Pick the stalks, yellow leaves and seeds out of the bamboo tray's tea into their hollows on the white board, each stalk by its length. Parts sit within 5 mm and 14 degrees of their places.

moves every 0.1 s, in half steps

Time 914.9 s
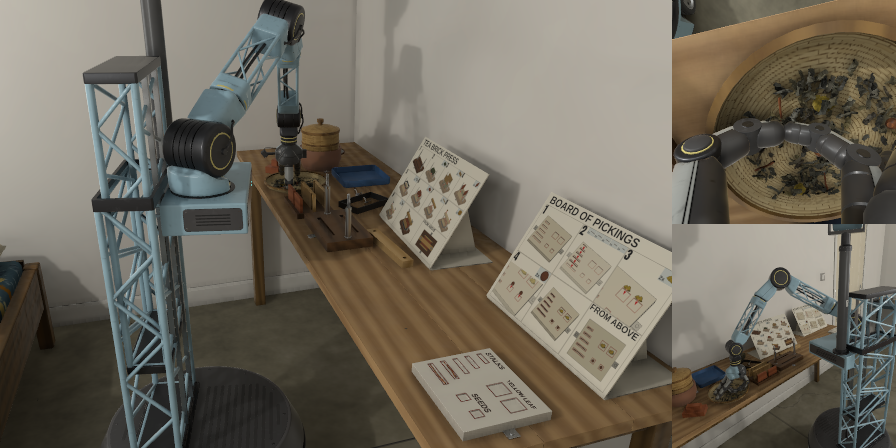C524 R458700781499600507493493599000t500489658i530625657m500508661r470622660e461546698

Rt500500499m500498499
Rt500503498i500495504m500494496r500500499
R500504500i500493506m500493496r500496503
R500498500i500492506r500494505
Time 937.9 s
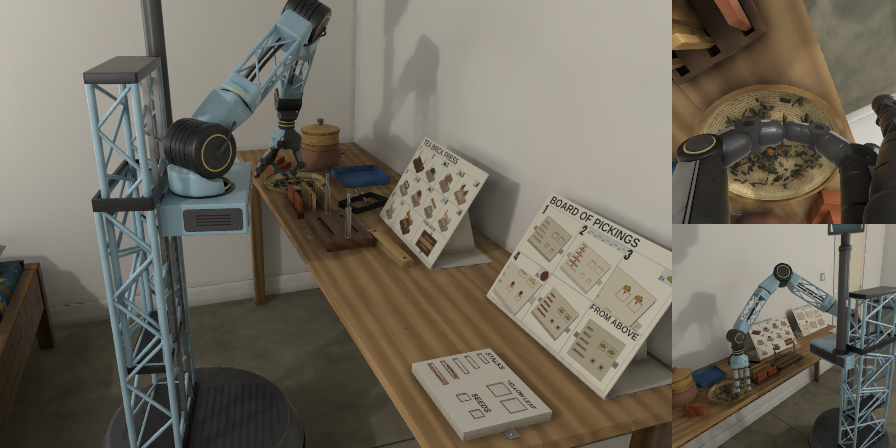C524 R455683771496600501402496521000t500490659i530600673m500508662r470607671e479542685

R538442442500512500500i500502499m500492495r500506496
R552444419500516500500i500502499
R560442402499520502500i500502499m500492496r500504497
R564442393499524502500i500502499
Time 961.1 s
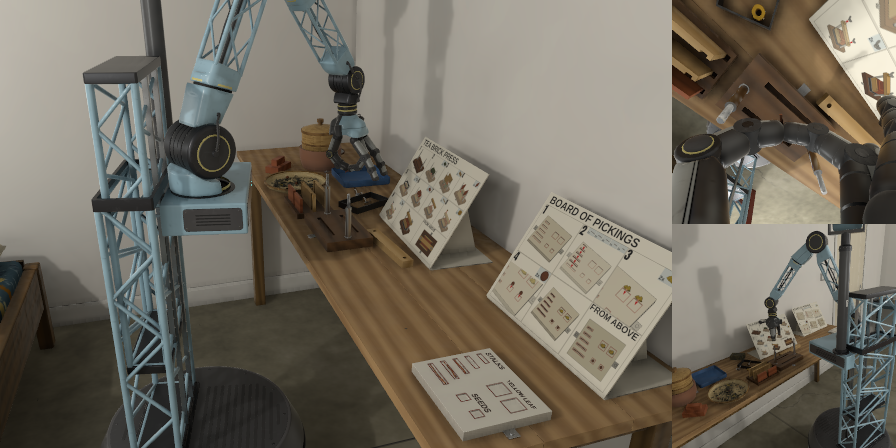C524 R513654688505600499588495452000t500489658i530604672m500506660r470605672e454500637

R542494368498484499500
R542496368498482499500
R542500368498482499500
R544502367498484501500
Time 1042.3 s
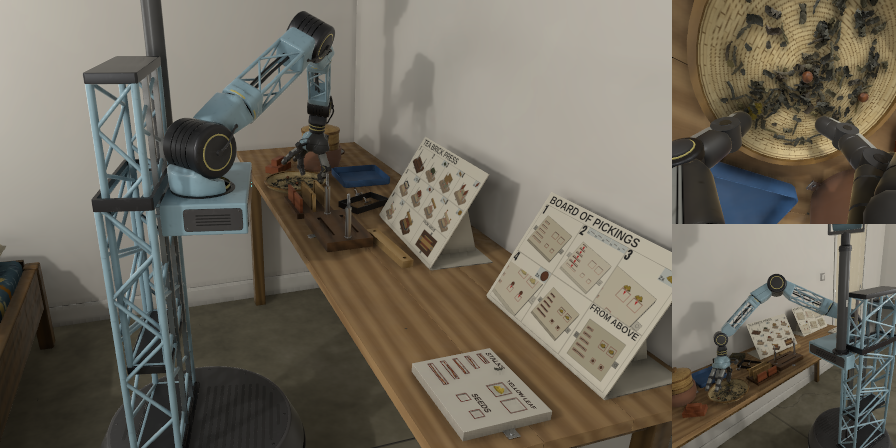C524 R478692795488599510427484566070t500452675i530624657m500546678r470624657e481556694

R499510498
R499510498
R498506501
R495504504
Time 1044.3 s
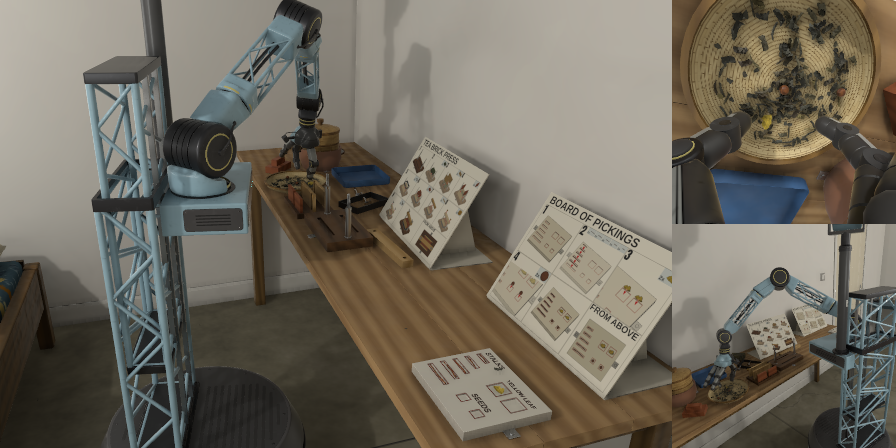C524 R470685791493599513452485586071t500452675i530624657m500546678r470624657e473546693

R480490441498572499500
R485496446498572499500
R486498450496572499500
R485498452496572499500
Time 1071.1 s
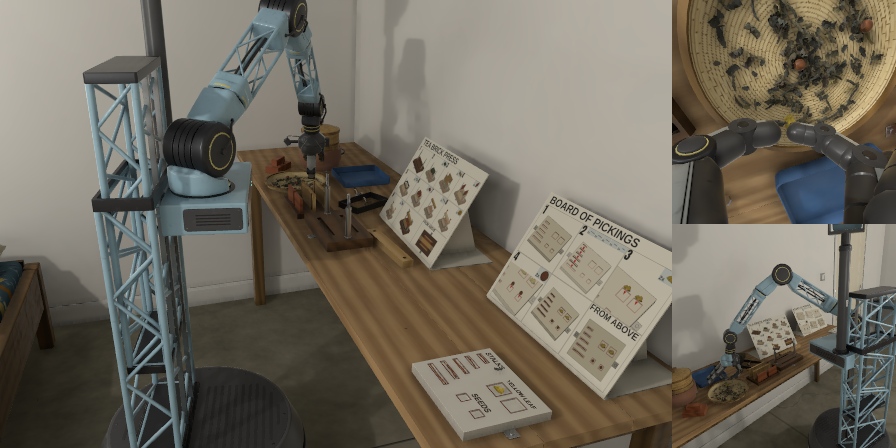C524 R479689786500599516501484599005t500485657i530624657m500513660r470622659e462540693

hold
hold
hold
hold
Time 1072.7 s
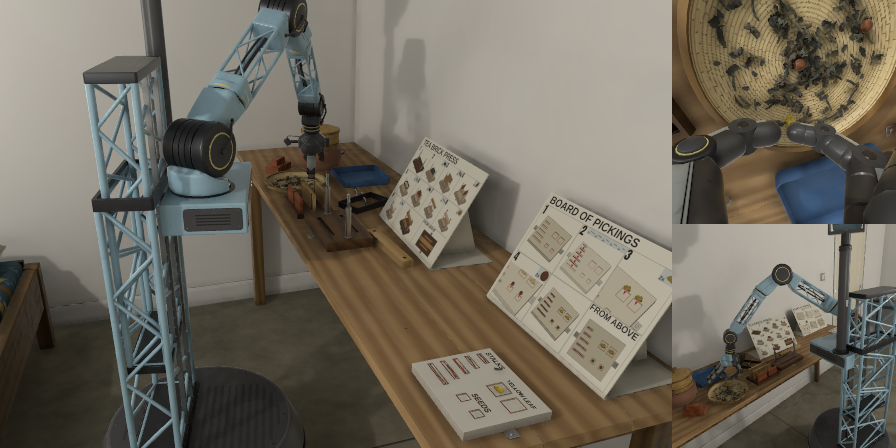C524 R479689786500599516501484599005t500485657i530624657m500513660r470622659e462540693

hold
hold
hold
hold
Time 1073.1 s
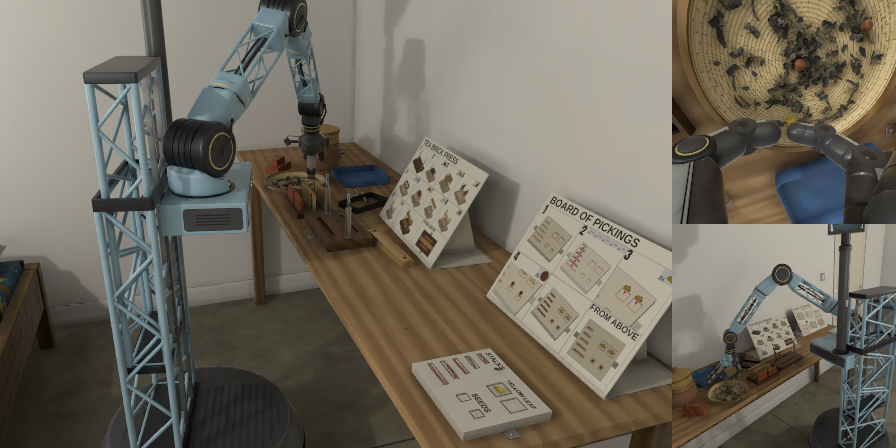C524 R479689786500599516501484599005t500485657i530624657m500513660r470622659e462540693

hold
hold
hold
hold
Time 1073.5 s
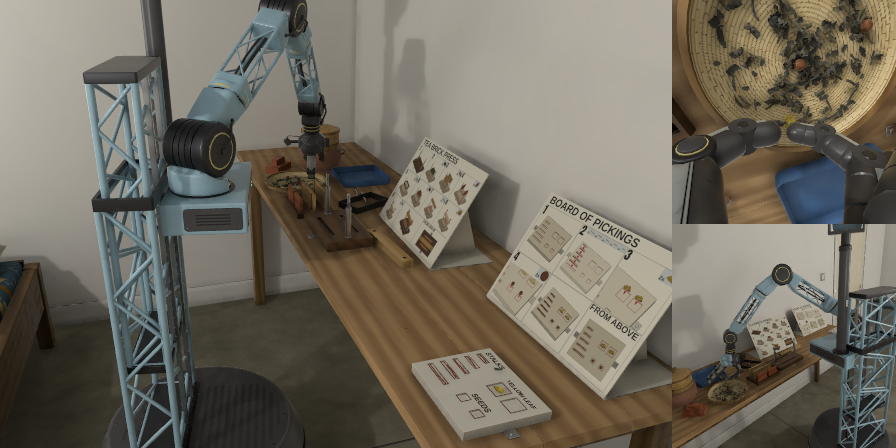C524 R479689786500599516501484599005t500485657i530624657m500513660r470622659e462540693

hold
hold
hold
R500490500500518500500t500498500m500502500
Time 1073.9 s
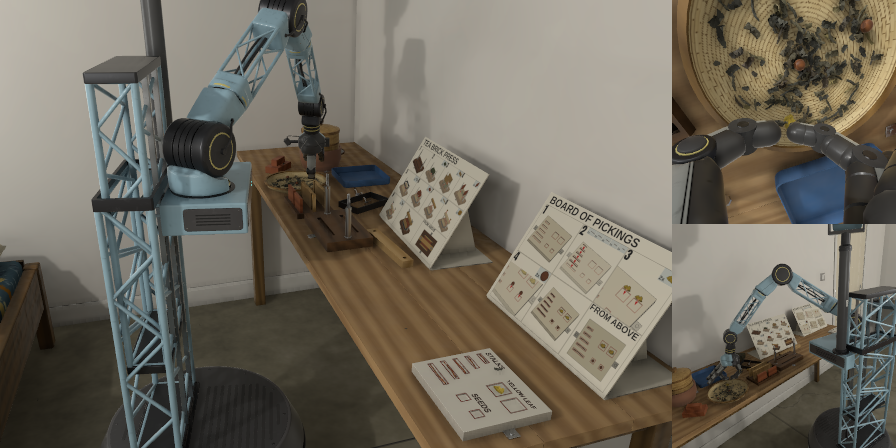C524 R479689786500599516502484599005t500485657i530624657m500513660r470622659e462540693

R501482502500540500500t500495500m500505500
R501480502498556499500t500492500m500508500
R501486502498564499500t500492500m500508500
R503492503498570501500
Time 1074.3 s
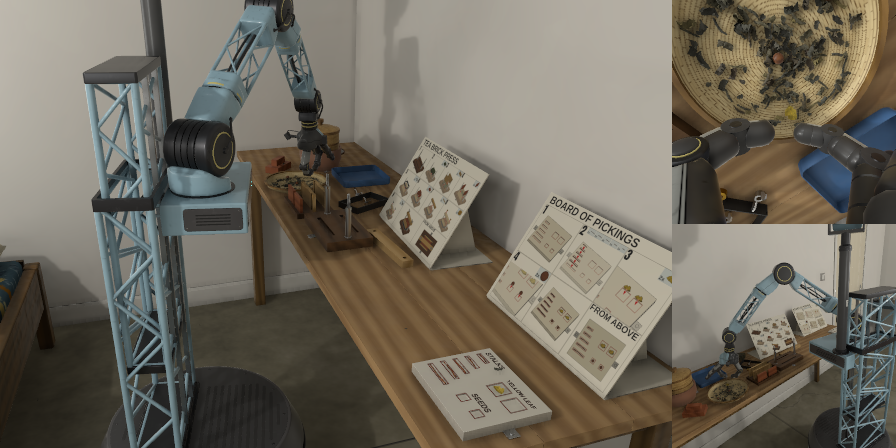C524 R480685786506599514541485590020t500477657i530624657m500521660r470622659e453538696

R503492503498570501500
R503492503498570499500
R501492504498570499500
R501492504498570499500
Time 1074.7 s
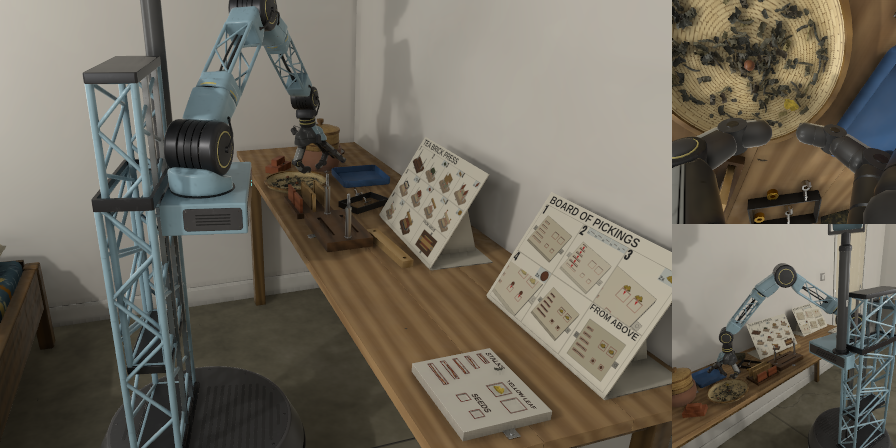C524 R480683787511599508580486558024t500476657i530624657m500523660r470622659e441539700

R503494503498568499500
R503494503500568500500
R504494505500570500500
R505494503498570501500
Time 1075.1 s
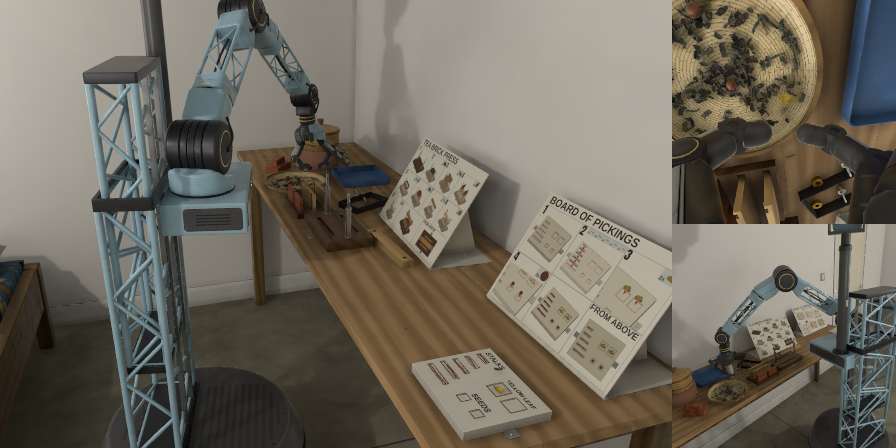C524 R481682788513599502598487511024t500476657i530624657m500523660r470622659e432542704

R503494503498570501500e461528523
R503492503500568500500
R504492505500568500500
R505494505500570500500
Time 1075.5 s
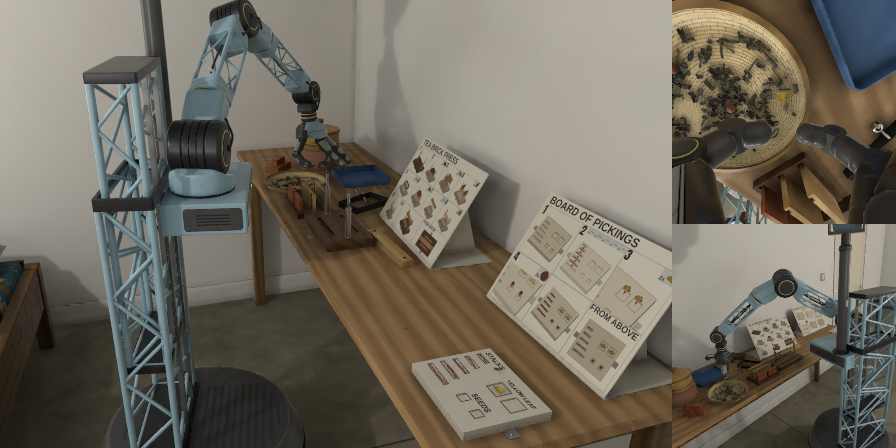C524 R482680789512599496592488463024t500476657i530624657m500523660r470622659e425547708

R505496503498570501500
R505494503498568501500
R505492505500568500500
R507496504500570500500
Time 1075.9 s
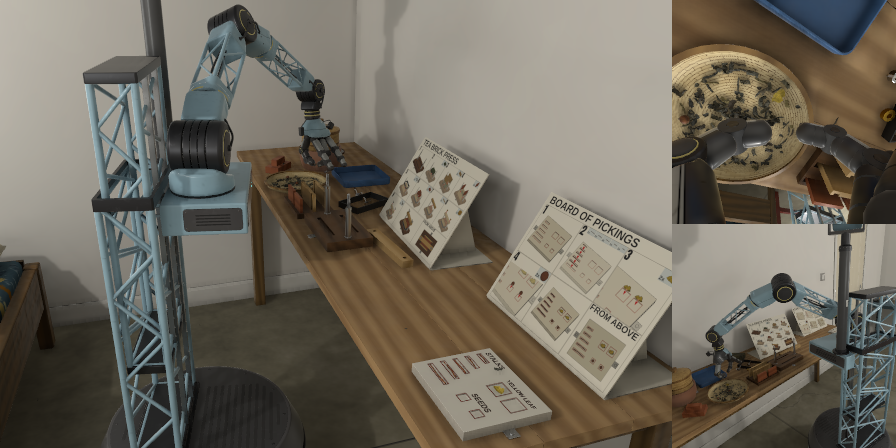C524 R483679789507599491562488423024t500476657i530624657m500523660r470622659e423553712

R505498505500570500500
R504504501500570500500
R504508501502568499500
R502512499500568500500
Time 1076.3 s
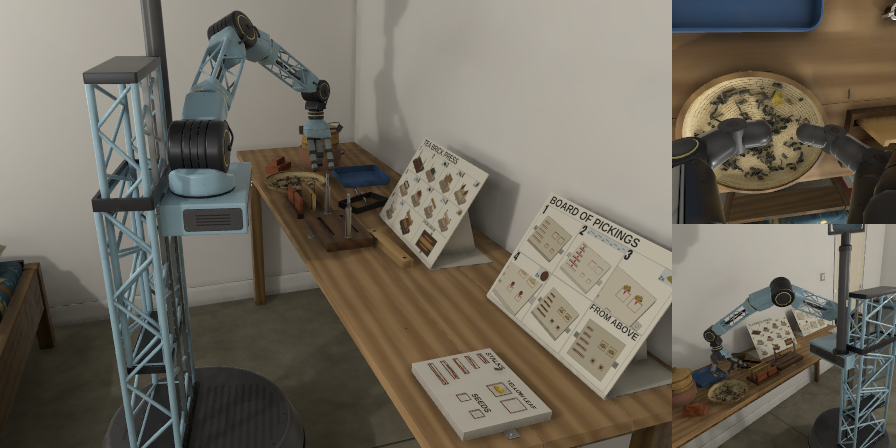C524 R484680790502599489517489402024t500476657i530624657m500523660r470622659e422557714

R502518499500564500500
R502526499500542500500
R499532498
R500522500
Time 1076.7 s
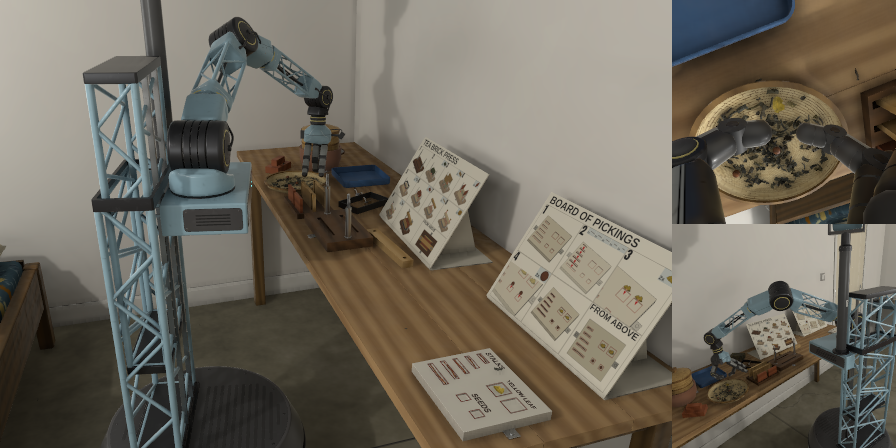C524 R483686790499599489492489401024t500476657i530624657m500523660r470622659e422562717

R500508500
hold
hold
hold
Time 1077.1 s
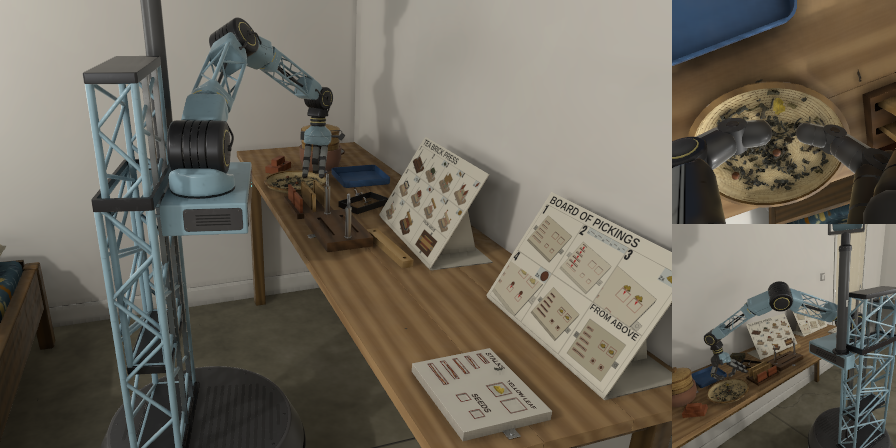C524 R484686790499599489493489401024t500476657i530624657m500523660r470622659e422562717

hold
hold
hold
hold
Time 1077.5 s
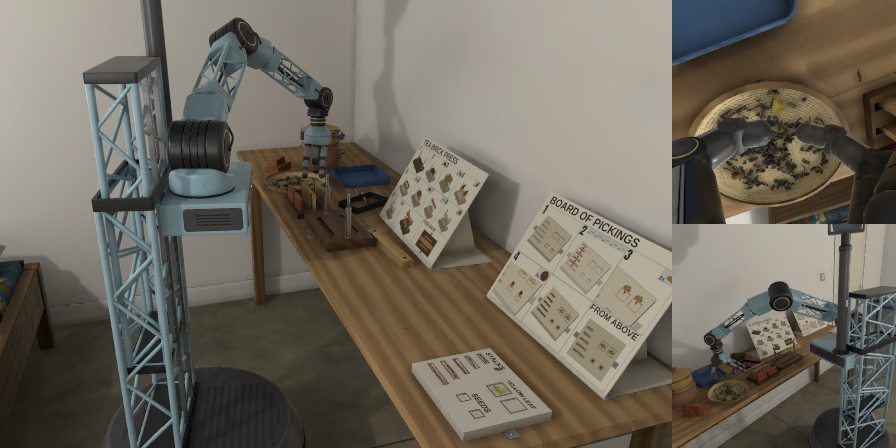C524 R484686790499599489493489401024t500476657i530624657m500523660r470622659e422562717

hold
hold
hold
hold
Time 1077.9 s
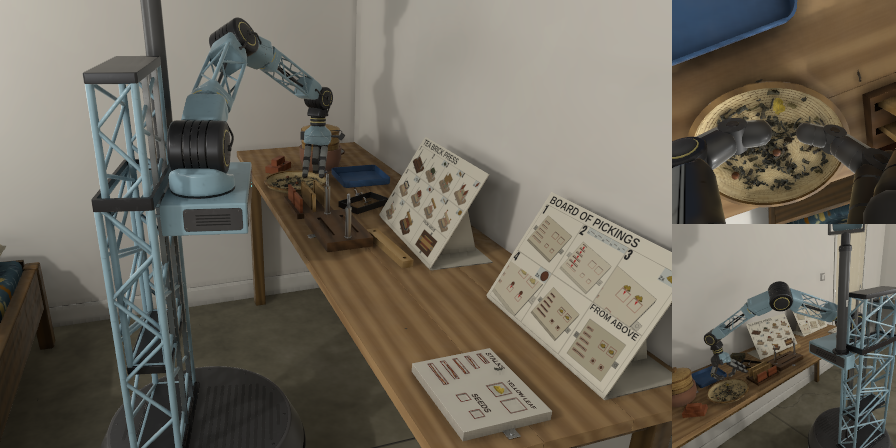C524 R484686790499599489493489401024t500476657i530624657m500523660r470622659e422562717

hold
hold
hold
hold
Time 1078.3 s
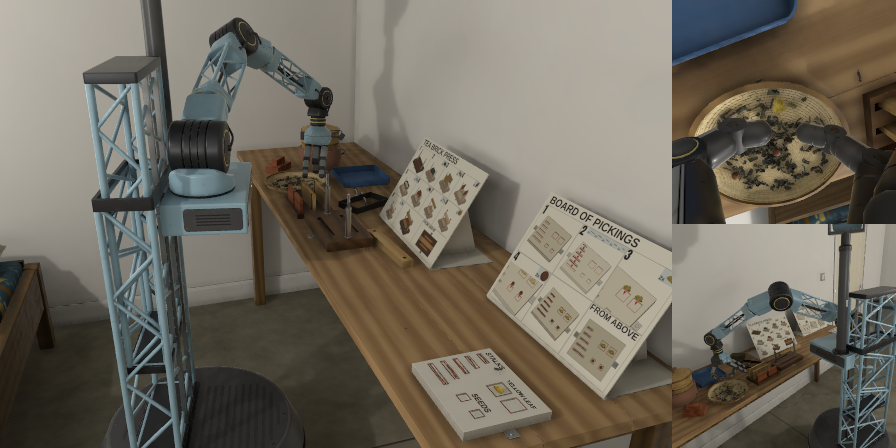C524 R484686790499599489493489401024t500476657i530624657m500523660r470622659e422562717

hold
hold
hold
hold
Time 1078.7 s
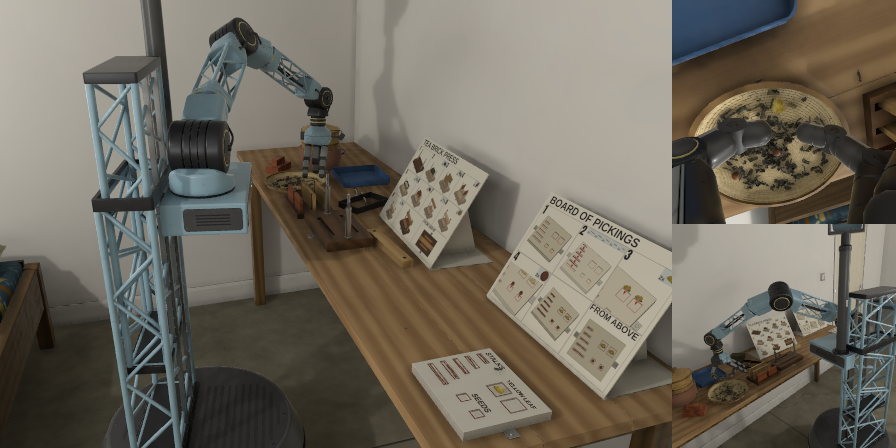C524 R484686790499599489493489401024t500476657i530624657m500523660r470622659e422562717

hold
R500502500
R499520498t500499501m500501500
R498538499
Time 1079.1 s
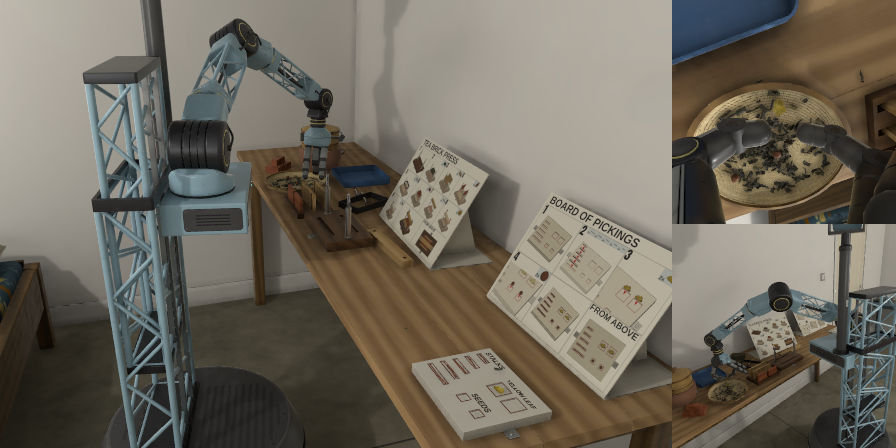C524 R483689790499599489493489401025t500475658i530624657m500523660r470622659e423563717

R498548499e497530513
R500544500
R500532500
R500522500
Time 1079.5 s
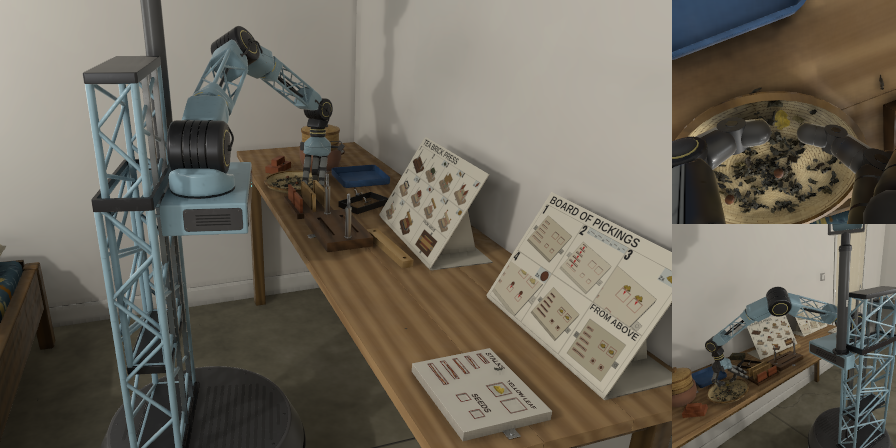C524 R483697790499599489493489401026t500474658i530624657m500523660r470622659e423569720

R500514500
R499510498
R501508498
R501508498
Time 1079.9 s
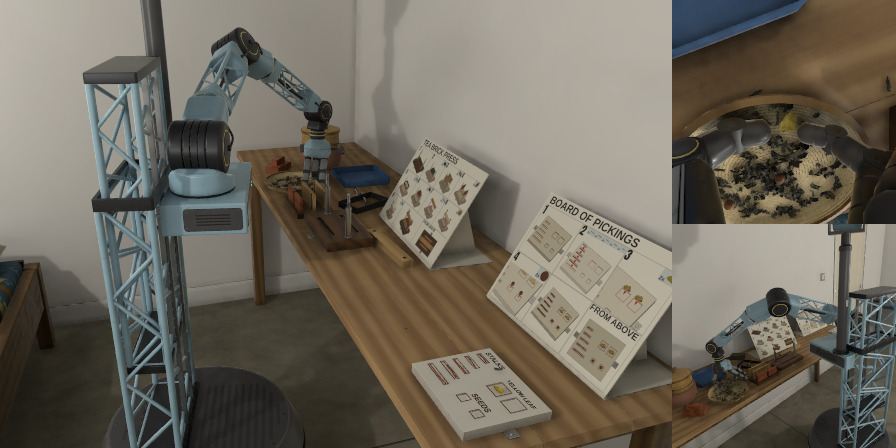C524 R483698790499599489493489401025t500475658i530624657m500523660r470622659e423570720

R501508498500502500500
hold
Rt500499501
hold
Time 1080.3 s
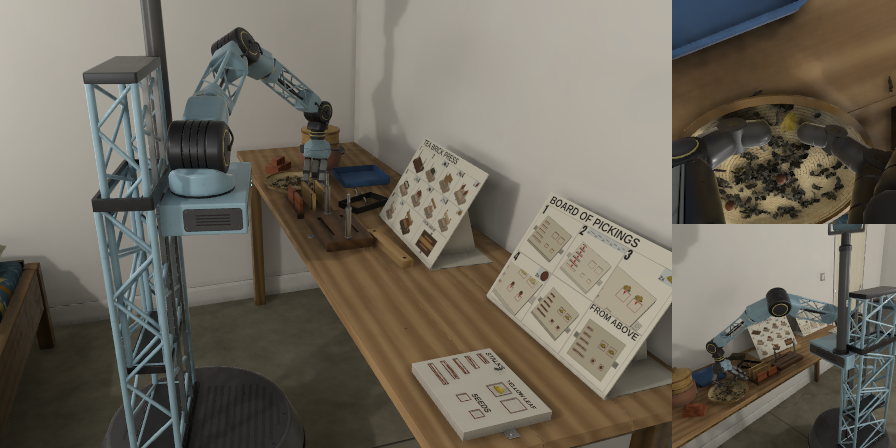C524 R483699790499599490492490401025t500475657i530624657m500523660r470622659e423570720

hold
Rt500498502
hold
hold
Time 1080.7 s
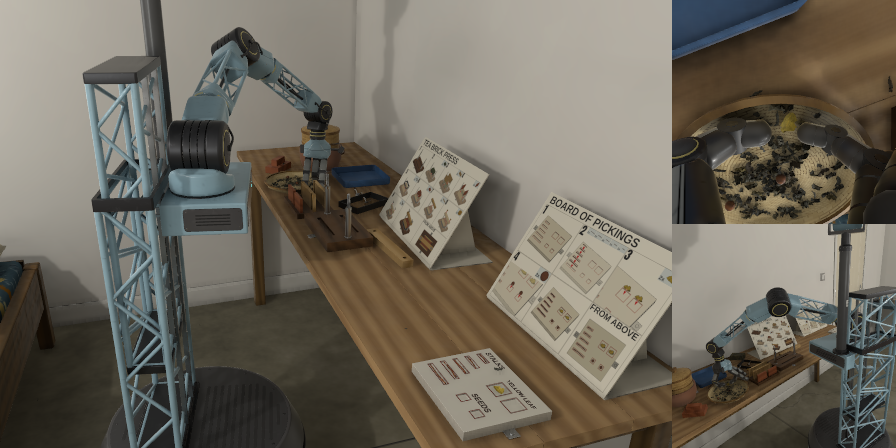C524 R483699790499599490492490401025t500475657i530624657m500523660r470622659e423570720

hold
Rt500498503
hold
hold
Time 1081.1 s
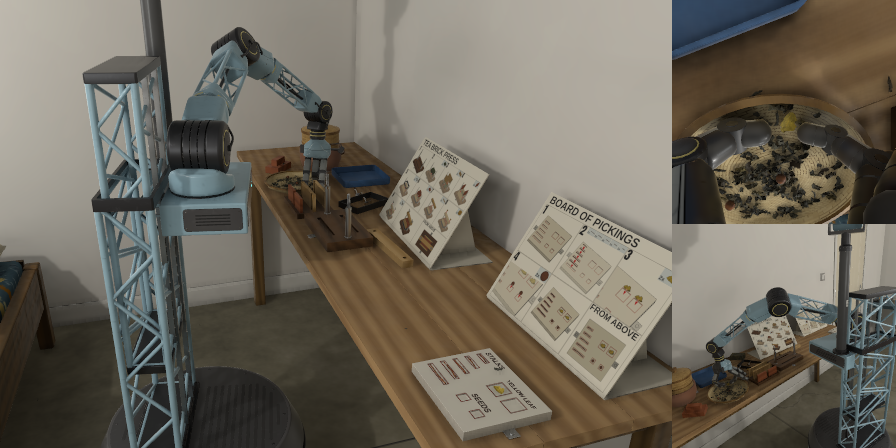C524 R483699790499599490492490401025t500475657i530624657m500523660r470622659e423570720

Rt500497503
hold
hold
hold
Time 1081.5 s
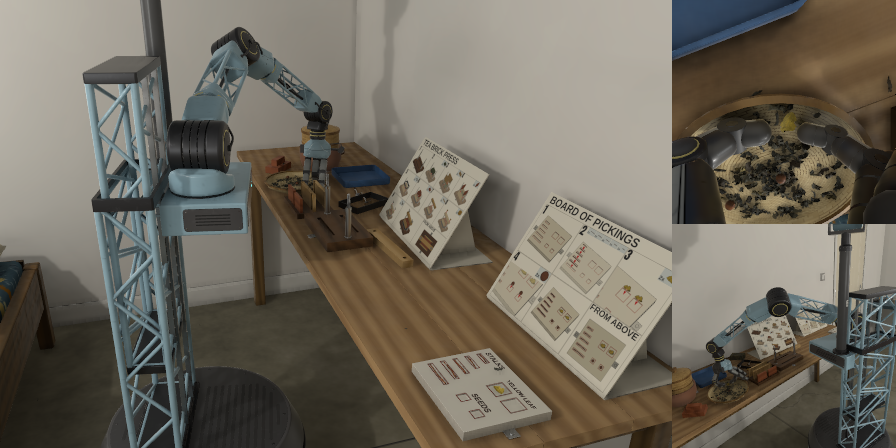C524 R483698790499599490492490401025t500475657i530624657m500523660r470622659e423569720

hold
hold
hold
Rt500496503
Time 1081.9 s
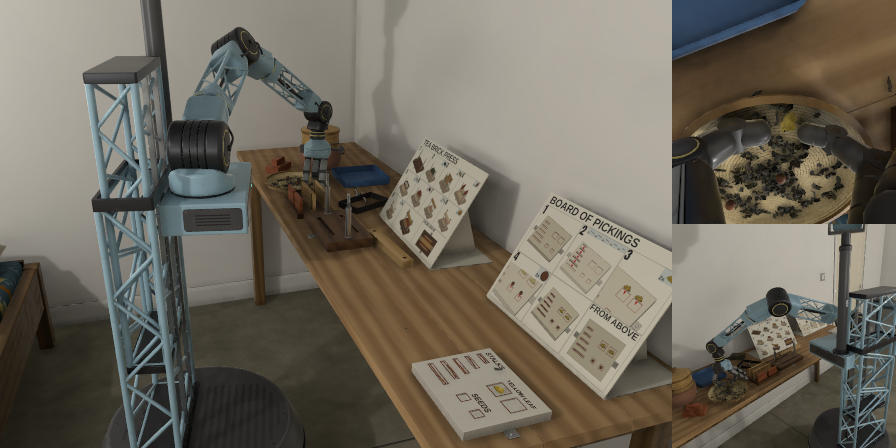C524 R483698790499599490492490401025t500475658i530624657m500523660r470622659e423569720

hold
Rt500501501m500497500r500502498
R501504496t500505501m500494500
Rt500509500m500495500
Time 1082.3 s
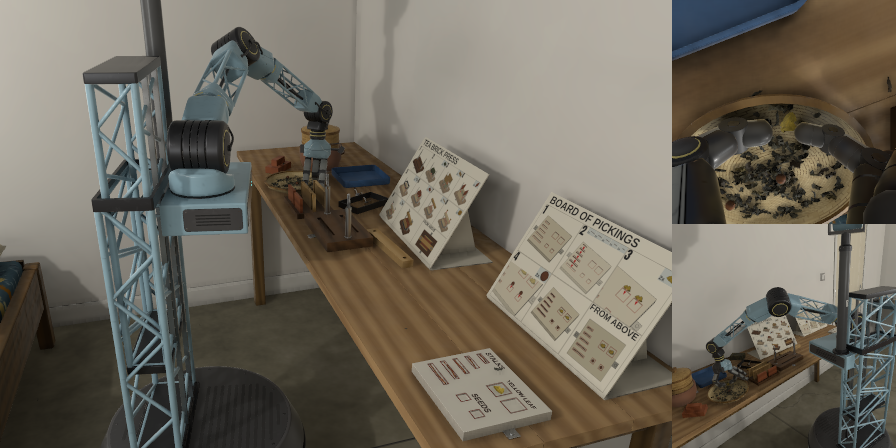C524 R483698790499599490492490401019t500478658i530624657m500520660r470621660e423569720

Rt500505500m500495500r500503497
R501502498m500495500
Rt500501501m500495500
Rt500502501
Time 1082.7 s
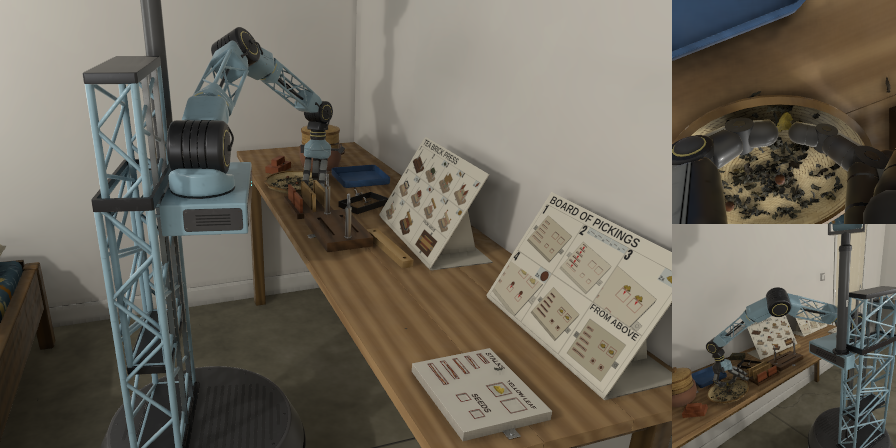C524 R484699790499599489492489401009t500482657i530624657m500514660r470621661e423570720

Rt500498500m500499499
R501500498t500501499i500497503m500496498r500502498
R501494498i500494505r500499500
R499486498i500493506r500498502
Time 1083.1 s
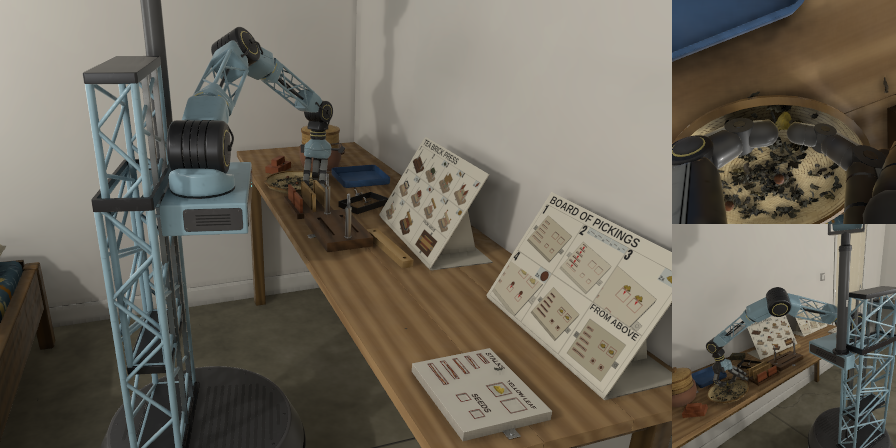C524 R484698789499599489492489401008t500482657i530620661m500513660r470617664e423569720

R500478500i500492506r500499501
R501472502i500493505
R501464504i500494504r500501499
R502462508
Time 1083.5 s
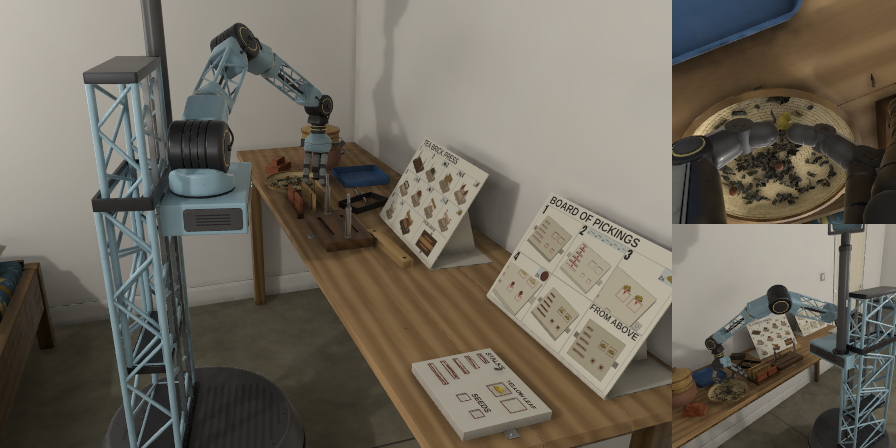C524 R484692790499599489492489401008t500482657i530612666m500513660r470617664e423566719

R506468521
R509482526i500499501r500498501
R507494517
Rr500496502
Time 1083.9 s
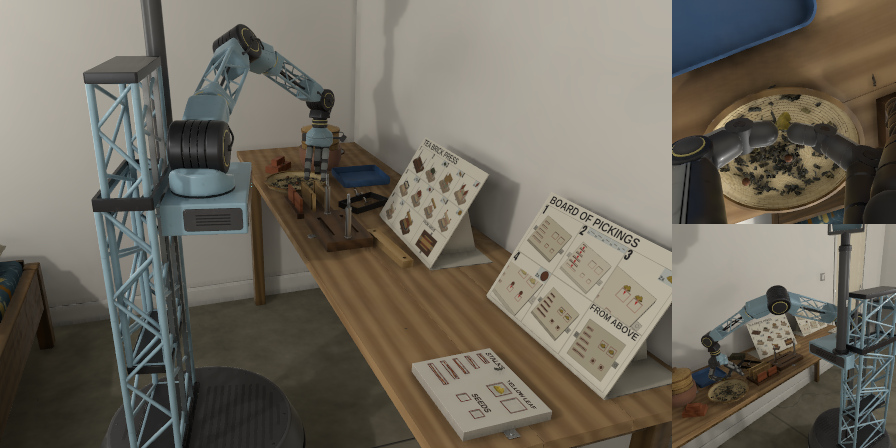C524 R485688794499599489492489401008t500482657i530611667m500513660r470614665e424567719

Rr500496503
hold
hold
hold
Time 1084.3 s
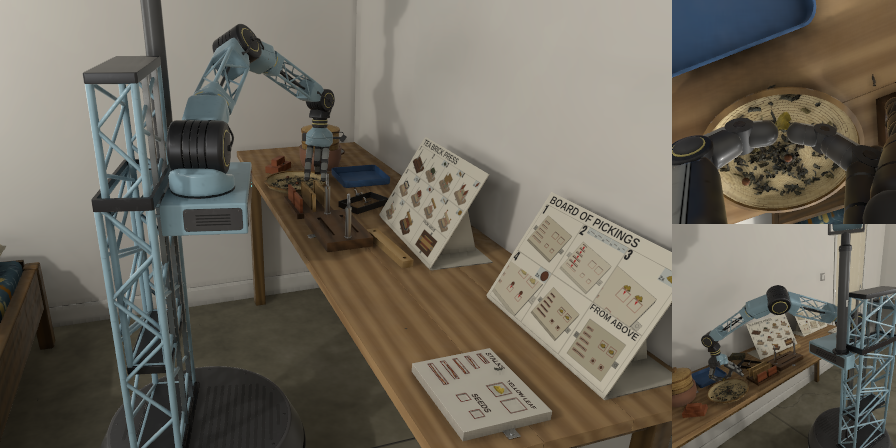C524 R485688794499599489492489401008t500482657i530611668m500513660r470611668e424567719

hold
hold
hold
hold
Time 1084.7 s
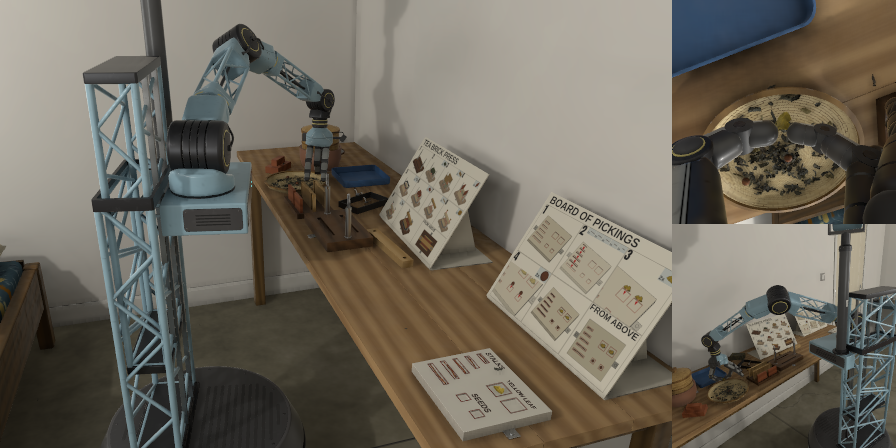C524 R485688794499599489492489401008t500482657i530611668m500513660r470611668e424567719

hold
hold
hold
hold
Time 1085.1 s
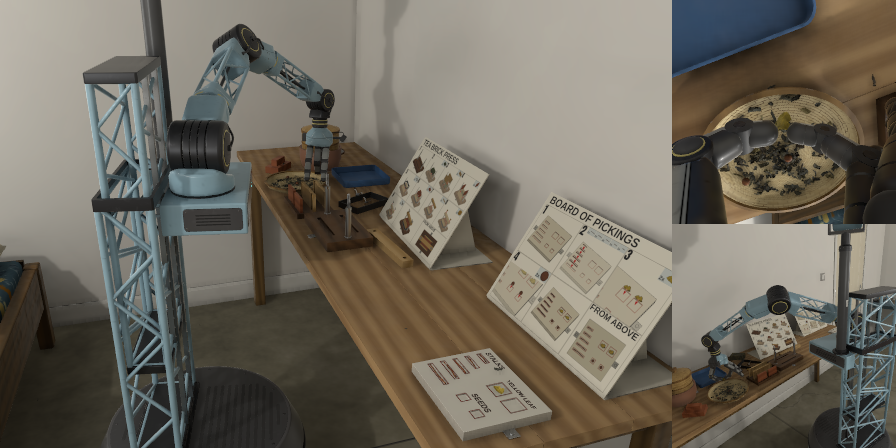C524 R485688794499599489492489401008t500482657i530611668m500513660r470611668e424567719

hold
hold
hold
hold
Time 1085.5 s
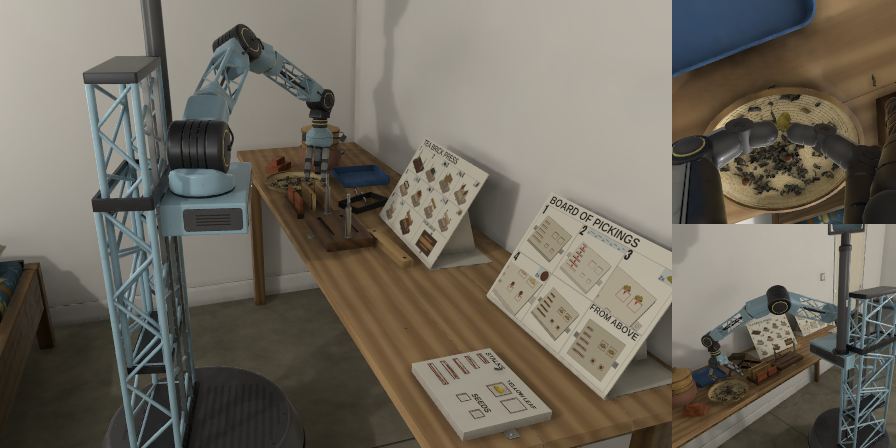C524 R485688794499599489492489401008t500482657i530611668m500513660r470611668e424567719

hold
hold
hold
hold
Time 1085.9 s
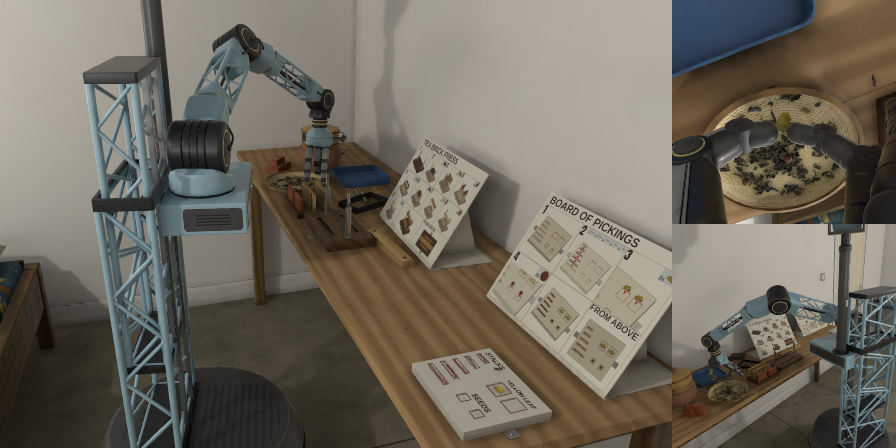C524 R485688794499599489492489401008t500482657i530611668m500513660r470611668e424567719

hold
hold
hold
hold
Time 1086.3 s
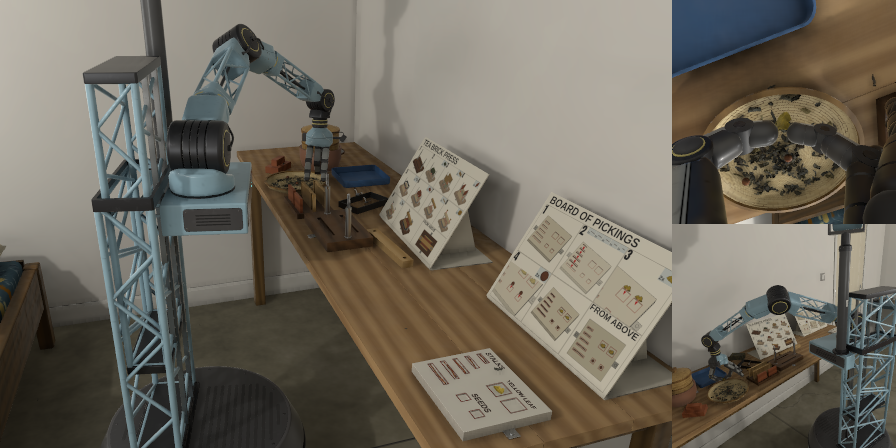C524 R485688794499599489492489401008t500482657i530611668m500513660r470611668e424567719

hold
hold
hold
hold
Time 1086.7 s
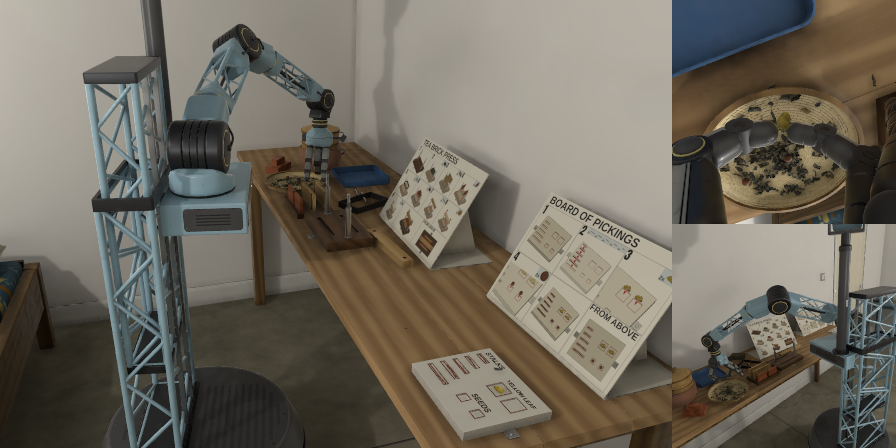C524 R485688794499599489492489401008t500482657i530611668m500513660r470611668e424567719

hold
hold
hold
hold
